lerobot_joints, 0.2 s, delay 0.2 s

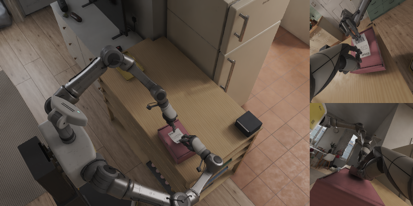R joints 41 53 -58 66 -12 79 75, 592 -214 933, -17 80 -57, 6 59 80, 0, tips 17 44 134, 26 55 135, 6 55 135, -11 46 60. L joints 113 28 -135 91 -3 16 114, 598 -58 931, -3 14 -99, -23 96 15, 0, tips 27 -85 102, 32 -118 131, 5 -43 71, -11 -40 63. Torso joints 712. Base. Camera 21 -773 2549, 31 45 -84, 80 -60 -2
{"right_j1.pos": 40.6, "right_j2.pos": 53.1, "right_j3.pos": -57.8, "right_j4.pos": 65.5, "right_j5.pos": -11.8, "right_j6.pos": 79.4, "right_j7.pos": 75.2, "right_grip.pos": 0, "right_thumb_x.pos": 17.5, "right_thumb_y.pos": 43.9, "right_thumb_z.pos": 133.6, "right_index_x.pos": 25.9, "right_index_y.pos": 55.5, "right_index_z.pos": 134.9, "right_middle_x.pos": 5.7, "right_middle_y.pos": 55.2, "right_middle_z.pos": 135.1, "right_ring_x.pos": -10.8, "right_ring_y.pos": 46.4, "right_ring_z.pos": 60.2, "left_j1.pos": 113.5, "left_j2.pos": 27.8, "left_j3.pos": -135.3, "left_j4.pos": 91.0, "left_j5.pos": -2.9, "left_j6.pos": 16.4, "left_j7.pos": 113.9, "left_grip.pos": 0, "left_thumb_x.pos": 27.2, "left_thumb_y.pos": -85.2, "left_thumb_z.pos": 101.9, "left_index_x.pos": 31.7, "left_index_y.pos": -118.2, "left_index_z.pos": 130.8, "left_middle_x.pos": 5.3, "left_middle_y.pos": -43.1, "left_middle_z.pos": 70.7, "left_ring_x.pos": -11.2, "left_ring_y.pos": -40.4, "left_ring_z.pos": 62.9, "t1.pos": 712.4, "forward.pos": 0.0, "left.pos": 0.0, "turn_left.pos": 0.0}

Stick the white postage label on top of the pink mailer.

{"right_j1.pos": 41.3, "right_j2.pos": 53.6, "right_j3.pos": -59.0, "right_j4.pos": 65.0, "right_j5.pos": -13.5, "right_j6.pos": 78.7, "right_j7.pos": 75.9, "right_grip.pos": 0, "right_thumb_x.pos": 12.5, "right_thumb_y.pos": 60.9, "right_thumb_z.pos": 126.6, "right_index_x.pos": 23.6, "right_index_y.pos": 47.5, "right_index_z.pos": 131.3, "right_middle_x.pos": 6.0, "right_middle_y.pos": 48.1, "right_middle_z.pos": 131.6, "right_ring_x.pos": -10.8, "right_ring_y.pos": 46.4, "right_ring_z.pos": 60.2, "left_j1.pos": 111.0, "left_j2.pos": 26.2, "left_j3.pos": -135.1, "left_j4.pos": 89.8, "left_j5.pos": -2.9, "left_j6.pos": 14.7, "left_j7.pos": 113.2, "left_grip.pos": 0, "left_thumb_x.pos": 27.2, "left_thumb_y.pos": -84.8, "left_thumb_z.pos": 102.3, "left_index_x.pos": 31.2, "left_index_y.pos": -118.3, "left_index_z.pos": 130.7, "left_middle_x.pos": 5.6, "left_middle_y.pos": -43.2, "left_middle_z.pos": 69.9, "left_ring_x.pos": -10.8, "left_ring_y.pos": -40.4, "left_ring_z.pos": 63.5, "t1.pos": 712.4, "forward.pos": 0.0, "left.pos": 0.0, "turn_left.pos": 0.0}
